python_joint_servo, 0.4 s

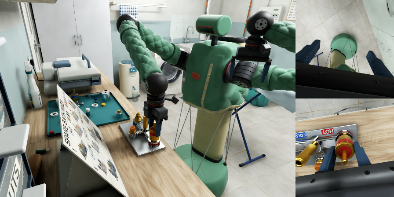R joints 120 6 -120 91 -58 66 82, 747 163 940, 0 0 -100, 21 98 0, 41. L joints 131 78 -90 136 -54 110 -85, 416 362 1157, -1 0 -100, 50 -86 0, 110. Torso joints 528. Base. Camera 1226 622 1384, -63 -66 -41, -73 68 2
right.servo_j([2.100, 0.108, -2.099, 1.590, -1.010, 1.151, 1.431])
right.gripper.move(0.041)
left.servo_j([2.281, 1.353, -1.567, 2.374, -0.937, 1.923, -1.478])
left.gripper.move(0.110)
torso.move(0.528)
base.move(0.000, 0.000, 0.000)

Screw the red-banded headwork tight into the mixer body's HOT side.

right.servo_j([2.198, 0.042, -2.232, 1.590, -0.856, 1.051, 2.208])
right.gripper.move(0.032)
left.servo_j([2.282, 1.351, -1.566, 2.372, -0.935, 1.924, -1.477])
torso.move(0.527)
